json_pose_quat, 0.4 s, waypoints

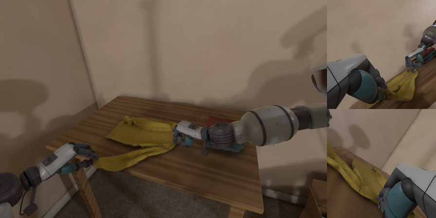R 757 18 17, 47 28 -84, 72 43 54, 0, tips 30 54 100, 26 60 154, 8 54 93. L 688 391 84, 43 -61 -67, -39 55 -74, 0, tips 22 -50 154, 30 -68 156, 6 -63 155. Base. Camera 139 238 551, 85 -23 -48, -29 -96 -5
{"right": {"position": [0.757, 0.018, 0.017], "rotation": [0.140, 0.475, 0.834, 0.246], "gripper": 0.000, "thumb": [0.030, 0.054, 0.100], "index": [0.026, 0.060, 0.154], "middle": [0.008, 0.054, 0.093]}, "left": {"position": [0.688, 0.391, 0.084], "rotation": [0.122, -0.275, 0.872, -0.386], "gripper": 0.000, "thumb": [0.022, -0.050, 0.154], "index": [0.030, -0.068, 0.156], "middle": [0.006, -0.063, 0.155]}, "base": [0.000, 0.000, 0.000]}

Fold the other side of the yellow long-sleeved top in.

{"right": {"position": [0.757, 0.018, 0.015], "thumb": [0.031, 0.055, 0.100], "index": [0.025, 0.059, 0.154]}, "left": {"position": [0.693, 0.381, 0.122], "rotation": [0.124, -0.279, 0.872, -0.382], "thumb": [0.023, -0.068, 0.148], "index": [0.029, -0.055, 0.151], "middle": [0.006, -0.057, 0.152]}}
